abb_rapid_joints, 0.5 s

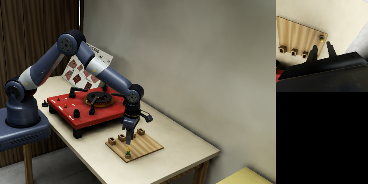R joints 55 49 66 0 65 0, 375 -445 107, -1 1 -100, -81 -58 0, 34. Torso joints 529. Base. Camera -394 -1350 870, 60 69 -41, 78 -62 9
MoveAbsJ [54.7,49.3,66.4,-0.3,64.7,0.0], vmax, fine, tool0;
g_MoveTo 33.8;
Set_torso [529.2];
Set_base [0.0,0.0,0.0];

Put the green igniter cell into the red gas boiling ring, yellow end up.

MoveAbsJ [54.6,49.6,67.2,-0.1,63.2,0.5], vmax, fine, tool0;
Set_base [0.1,0.0,0.0];
